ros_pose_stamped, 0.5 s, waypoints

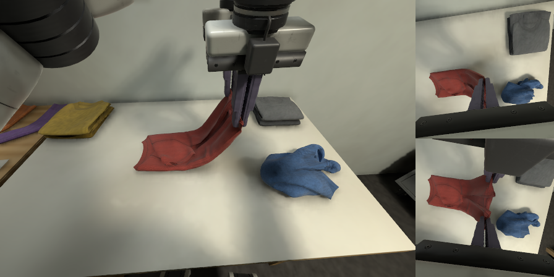R 405 -49 177, 10 -2 -99, 11 -99 3, 4. L 524 -37 177, -5 -3 -100, 11 -99 3, 6. Base. Head 3 46. Camera 151 4 377, 70 3 -72, 5 -100 0
right_pose: {position: {x: 0.4049, y: -0.0495, z: 0.1766}, orientation: {x: 0.997, y: 0.057, z: 0.051, w: 0.013}}
right_gripper: {position: 0.0045}
left_pose: {position: {x: 0.5237, y: -0.0370, z: 0.1774}, orientation: {x: 0.998, y: 0.057, z: -0.024, w: 0.016}}
left_gripper: {position: 0.0062}
base: {forward: 0.0000, left: 0.0000, turn_left: 0.000}
head: {pan: 0.050, tilt: 0.798}

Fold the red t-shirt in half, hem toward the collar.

right_pose: {position: {x: 0.4093, y: -0.0913, z: 0.1795}, orientation: {x: 0.996, y: 0.059, z: 0.052, w: 0.042}}
right_gripper: {position: 0.0000}
left_pose: {position: {x: 0.5283, y: -0.0783, z: 0.1794}, orientation: {x: 0.996, y: 0.055, z: -0.020, w: 0.060}}
left_gripper: {position: 0.0069}
base: {forward: -0.0003, left: 0.0000, turn_left: 0.000}
